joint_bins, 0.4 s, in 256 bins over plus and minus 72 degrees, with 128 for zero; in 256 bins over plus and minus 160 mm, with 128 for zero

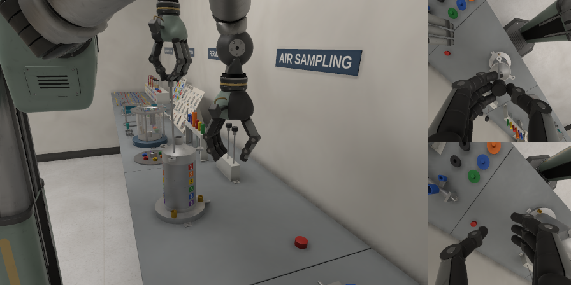R joints 120 55 -120 131 -76 10 28, 411 -262 296, 1 0 -100, -70 71 -1, 42, tips 0 -31 145, 23 29 147, 0 29 147, -23 28 146. L joints 135 6 -92 119 -68 40 170, 316 -56 458, -1 0 -100, -76 65 1, 22, tips 0 20 145, 23 -11 145, 0 -20 147, -23 -12 145. Torso joints 855. Base. Camera 152 -817 527, 34 88 -32, 93 -36 2

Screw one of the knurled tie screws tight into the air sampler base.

128 128 128 128 128 128 128 85 128 128 128 128 128 128 128 128 128 128 128 128 127 125 128 127 128 128 129 13 128 128 128 128 128 128 128 128 128 128 128 128 128 128 128 128
